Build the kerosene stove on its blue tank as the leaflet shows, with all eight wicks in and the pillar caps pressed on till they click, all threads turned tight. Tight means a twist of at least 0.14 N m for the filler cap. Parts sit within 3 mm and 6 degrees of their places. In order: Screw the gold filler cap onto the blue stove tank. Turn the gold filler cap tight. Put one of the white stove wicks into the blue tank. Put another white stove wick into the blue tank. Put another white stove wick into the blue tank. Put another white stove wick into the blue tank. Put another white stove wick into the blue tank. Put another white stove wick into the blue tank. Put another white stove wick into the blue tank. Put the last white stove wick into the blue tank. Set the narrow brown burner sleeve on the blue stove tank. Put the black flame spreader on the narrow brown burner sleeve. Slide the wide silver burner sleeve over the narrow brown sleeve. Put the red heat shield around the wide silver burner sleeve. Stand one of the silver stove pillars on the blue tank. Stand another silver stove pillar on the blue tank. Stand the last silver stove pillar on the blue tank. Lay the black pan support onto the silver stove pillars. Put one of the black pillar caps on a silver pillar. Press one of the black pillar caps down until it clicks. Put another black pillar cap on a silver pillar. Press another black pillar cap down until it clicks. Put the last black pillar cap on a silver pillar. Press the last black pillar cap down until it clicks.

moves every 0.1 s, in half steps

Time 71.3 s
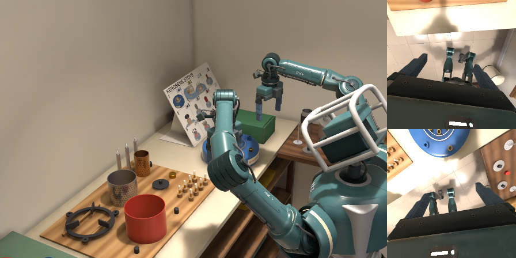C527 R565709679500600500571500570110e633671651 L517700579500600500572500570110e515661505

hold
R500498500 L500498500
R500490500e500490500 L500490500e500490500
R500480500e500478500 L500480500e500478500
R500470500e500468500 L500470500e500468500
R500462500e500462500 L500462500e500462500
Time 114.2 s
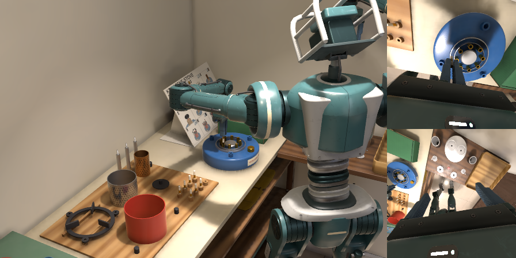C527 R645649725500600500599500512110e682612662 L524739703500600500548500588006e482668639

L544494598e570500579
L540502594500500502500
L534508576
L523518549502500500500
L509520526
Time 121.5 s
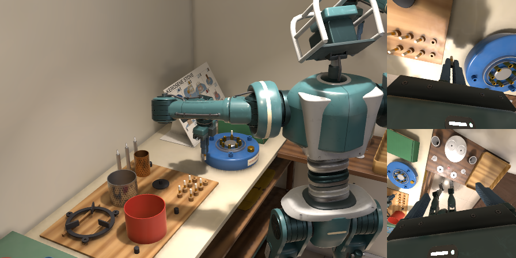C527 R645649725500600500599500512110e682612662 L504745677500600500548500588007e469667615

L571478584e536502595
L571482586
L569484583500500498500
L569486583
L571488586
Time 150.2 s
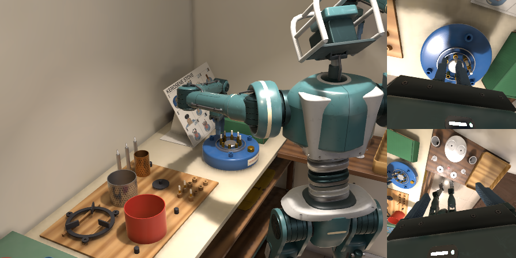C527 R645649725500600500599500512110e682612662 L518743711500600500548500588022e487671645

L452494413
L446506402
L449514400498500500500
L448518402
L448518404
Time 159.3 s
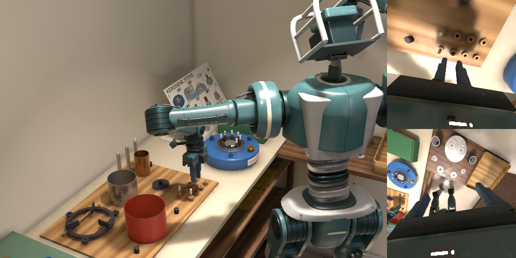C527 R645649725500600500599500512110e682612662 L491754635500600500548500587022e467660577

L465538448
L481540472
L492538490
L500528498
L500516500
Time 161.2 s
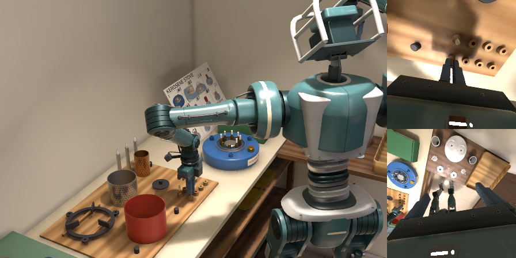C527 R645649725500600500599500512110e682612662 L488762629500600500548500588007e468659576

L503458507e505496475
L507446518
L516444540500502500500
L528448565498504500500
L538456585498504500500
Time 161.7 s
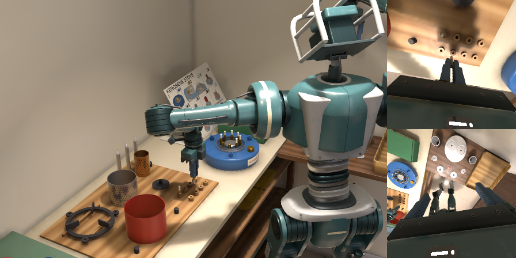C527 R645649725500600500599500512110e682612662 L492748640500600499549501587007e468660576

L540466596500504500500
L542474596502506500500
L542478598500506500500
L544482598500504500500
L542484598500504500500
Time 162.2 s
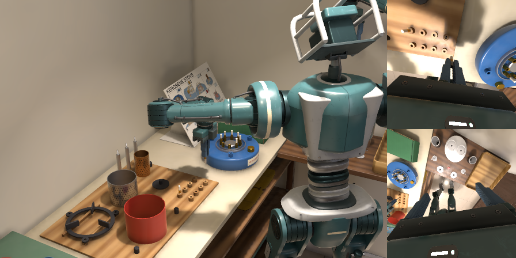C527 R645649725500600500599500512110e682612662 L504742665500600499553501585007e467666601

L544486598502506500500e519508600
L544488598502506500500e527502601
L544490598500504500500e534508596
L543492600500504500500e542508596
L542496596500506500500
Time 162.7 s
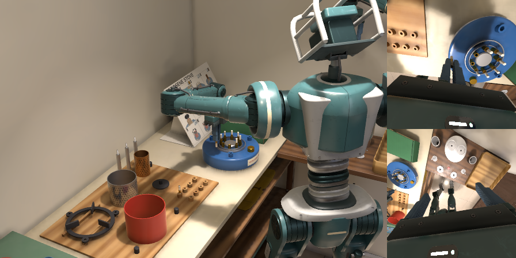C527 R645649725500600500599500512110e682612662 L516739692500600499557501582007e475668628

L538502593502506500500
L534510576
L521518549
L509518524
L504512511
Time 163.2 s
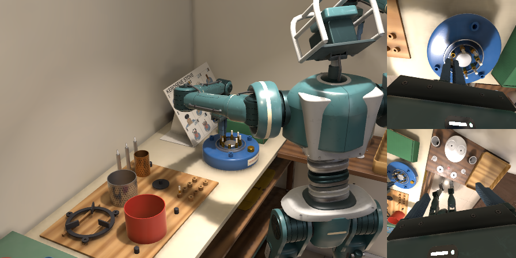C527 R645649725500600500599500512110e682612662 L522742706500600499559501581007e485671643

L503506505
L500502502
hold
hold
L500500500
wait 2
L500504500
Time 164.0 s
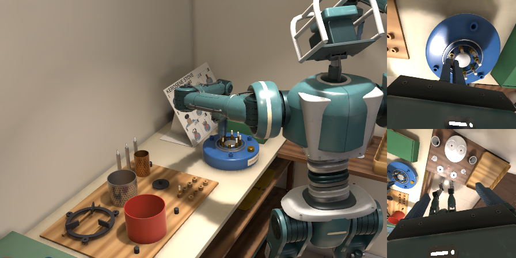C527 R645649725500600500599500512110e682612662 L522743707500600500559500581007e486672644

L502508500
L502512500
L500516500
L500522500
L500524500
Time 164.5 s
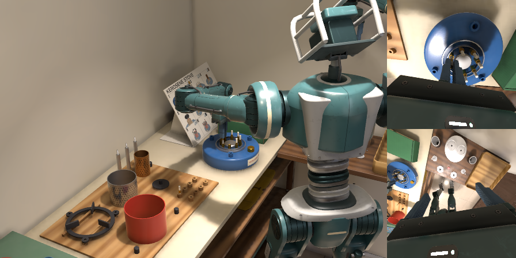C527 R645649725500600500599500512110e682612662 L523747707500600500559500581007e487673644

L500524500
L500520500
L500514500
L500506500
L500502500
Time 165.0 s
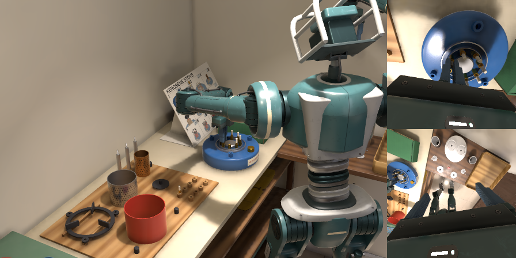C527 R645649725500600500599500512110e682612662 L522751707500600500559500581007e487676644

hold
hold
L500500500500500500515
hold
hold
hold
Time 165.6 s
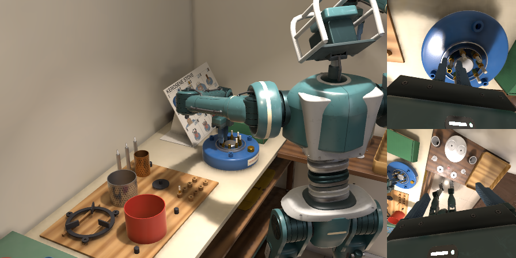C527 R645649725500600500599500512110e682612662 L522751707500600500559500581022e487676644

L500490500
L500472500
L495458493
L486458479
L472470456500498500500e464478458
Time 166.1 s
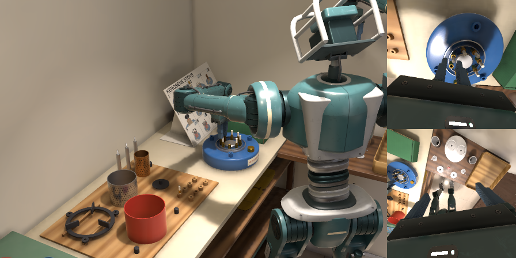C527 R645649725500600500599500512110e682612662 L521744705500600500559500581022e485673642

L458484433500496500500e453478440
L449498418498496500500
L444508411498496498500
L443512409500496498500
L444514411500494500500
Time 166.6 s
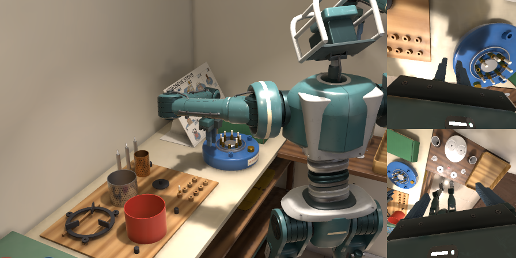C527 R645649725500600500599500512110e682612662 L508743684500600500556499583022e472669621

L446516412
L444518411498496500500
L446520414498494500500
L446520412500494500500
L444522411500496500500
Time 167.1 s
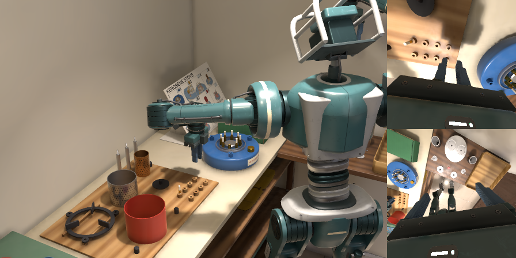C527 R645649725500600500599500512110e682612662 L493748661500600500551500586022e466666596

L445524409500496500500
L446526414500496500500
L447528416500496500500
L457532430
L471538453
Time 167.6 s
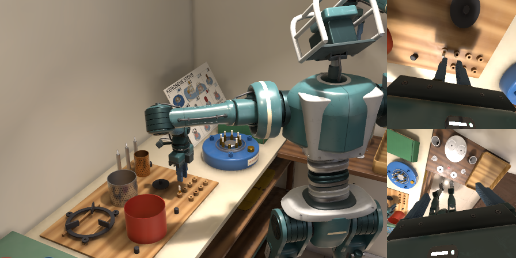C527 R645649725500600500599500512110e682612662 L479755639500600501549499587022e468659576

L483540474
L494536491
L498526498
L500516500
L500508500
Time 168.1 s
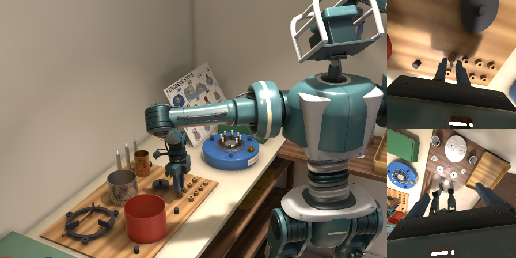C527 R645649725500600500599500512110e682612662 L477763635500600501549499587022e467660578

hold
hold
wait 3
L500500500500500500485
hold
hold
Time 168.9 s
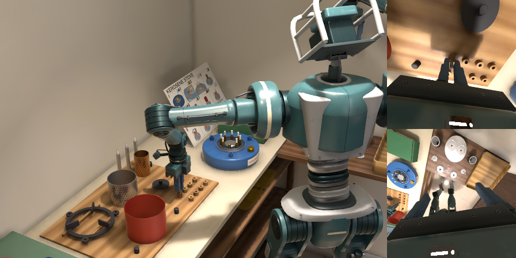C527 R645649725500600500599500512110e682612662 L477764635500600500549499587008e467660578

hold
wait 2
L500490500500500500497
L502474500
L505458507
L511446516e502498480
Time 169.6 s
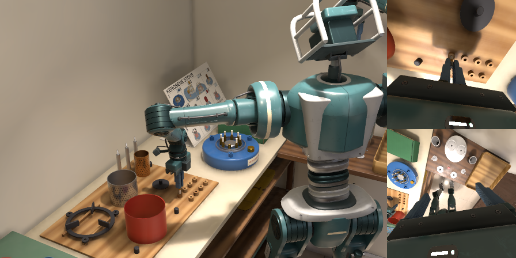C527 R645649725500600500599500512110e682612662 L477759636500600501549499587007e468659576

L526442534498498500506
L545448558
L556458575
L561466584
L563474584
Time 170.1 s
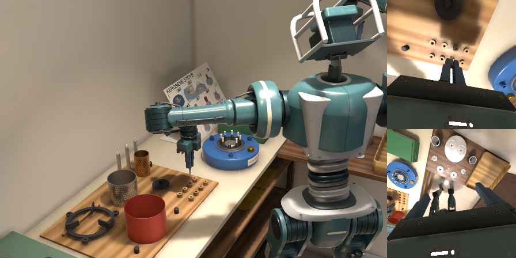C527 R645649725500600500599500512110e682612662 L489746651500600499548500588007e466662586

L564478586
L565482584
L567484585502500500500
L566486587
L564488586e528508604
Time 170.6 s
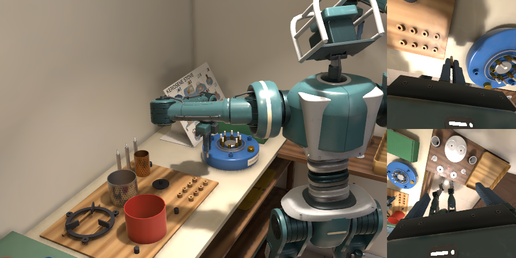C527 R645649725500600500599500512110e682612662 L507741674500600500548500588007e469668612

L566490587
L564492586
L565498584500500500500
L561502582
L550510565
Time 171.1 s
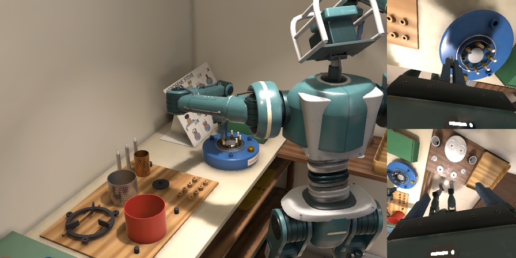C527 R645649725500600500599500512110e682612662 L524740696500600499548501588007e481671637

L533518541
L516518522
L508512512
hold
hold
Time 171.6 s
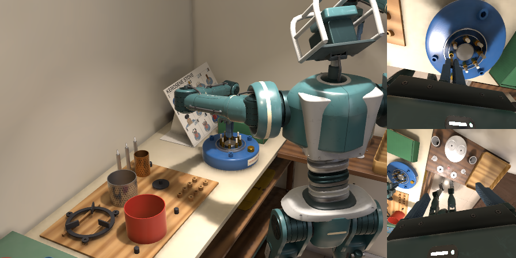C527 R645649725500600500599500512110e682612662 L529743703500600500548500588007e486673643

L500500500
hold
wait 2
L498504500
L498508500
L498512498
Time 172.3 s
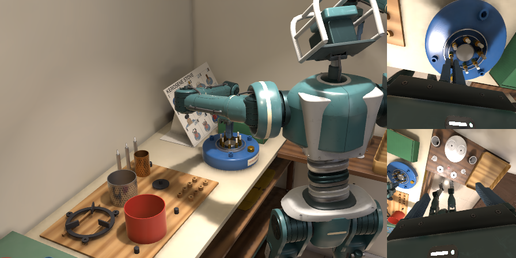C527 R645649725500600500599500512110e682612662 L529744703500600500548500588007e486673643

L498516498
L500522500
L500526500
L500526500
L500520500
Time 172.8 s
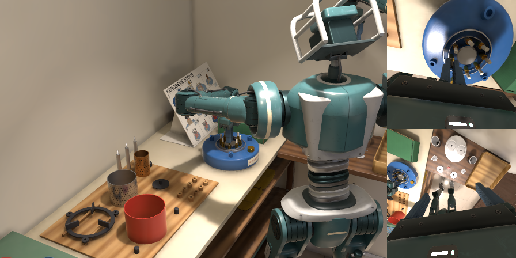C527 R645649725500600500599500512110e682612662 L529750703501600500548500588007e487676643

L500514500
hold
L500502500
hold
hold
L500502500500500500540
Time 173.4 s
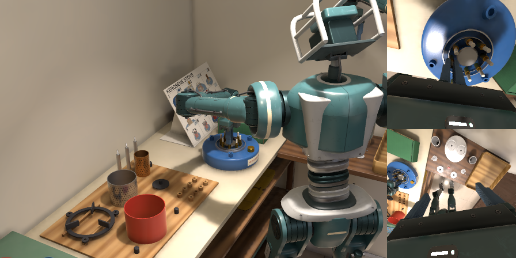C527 R645649725500600500599500512110e682612662 L529751703500600500548500588008e487677644

L500502500500500500540
L500500500500500500540
L500498500500500500540
L500498500500500498540
L500500500500500498540
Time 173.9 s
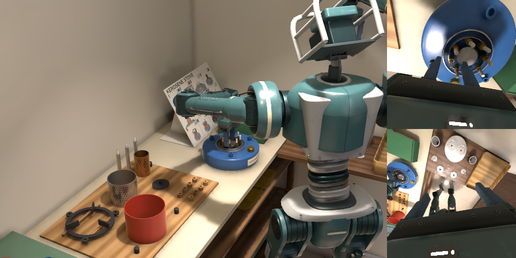C527 R645649725500600500599500512110e682612662 L529751703501600500548500588053e487677643

L500502500500500500533
hold
L500500500
hold
hold
hold
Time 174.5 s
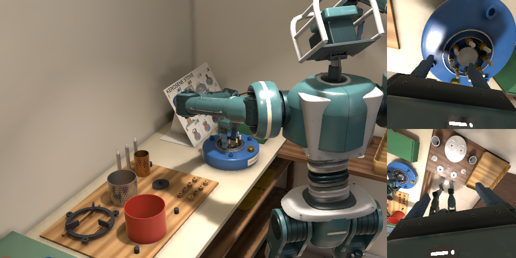C527 R645649725500600500599500512110e682612662 L529751703501600500548500588082e487677643

L498490500e498486502
L494472499e493480496
L475462495
L444464485
L417472477
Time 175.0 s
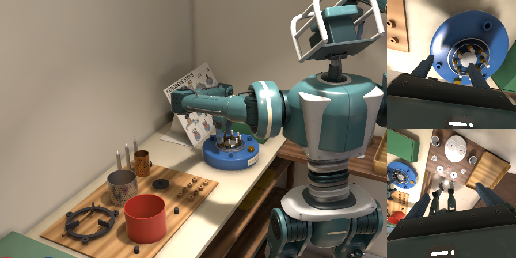C527 R645649725500600500599500512110e682612662 L521744701501600500548500588082e483673640

L403484474
L397494473
L396500471
L396502471e473484452
L395504473e478484457
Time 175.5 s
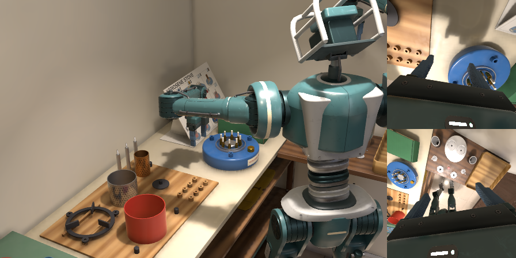C527 R645649725500600500599500512110e682612662 L496743694501600500548500588082e474670625

L395502473e482494458
L396504471e485496462
L396504471
L395502473
L397502473
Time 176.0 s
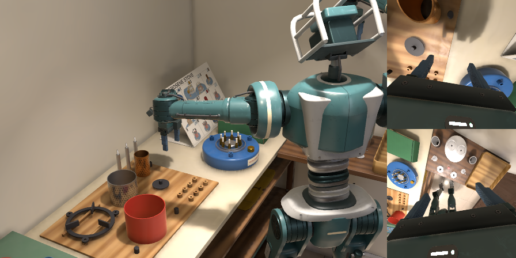C527 R645649725500600500599500512110e682612662 L465744687501600500548499588082e470668615

L397504473
L397504473
L399504474
L418502480
L444500485
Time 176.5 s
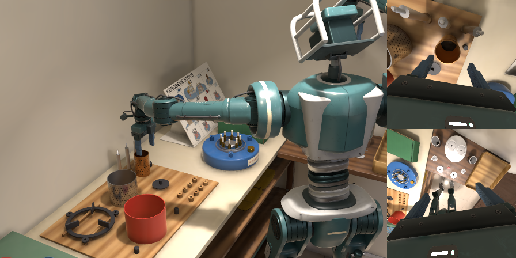C527 R645649725500600500599500512110e682612662 L440745680501600500548499588082e469670614

L467500491
L482500496
L492500498
hold
hold
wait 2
